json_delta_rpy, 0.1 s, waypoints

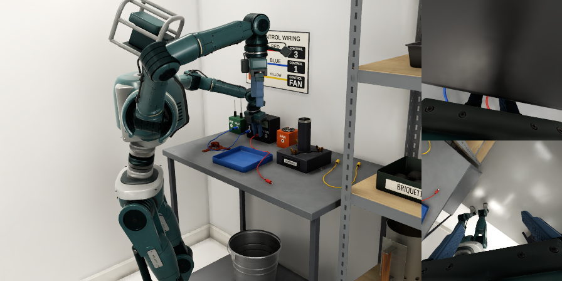R 383 -327 441, 0 0 -100, 0 -100 0, 110. L 491 535 48, 15 11 -98, 61 -79 1, 25. Base. Camera 223 -1622 752, 1 95 -32, 100 -3 -5

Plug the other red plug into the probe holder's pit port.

{"right": {"position": {"x": 0.2, "y": 0.0, "z": -0.3}}, "left": {"position": {"x": -8.1, "y": -19.2, "z": 16.4}, "rotation": {"roll": 0.0, "pitch": 0.0, "yaw": 0.1}, "grip": 0.29}, "base": {"forward": 0.0, "left": -0.1, "turn_left": 0.0}}
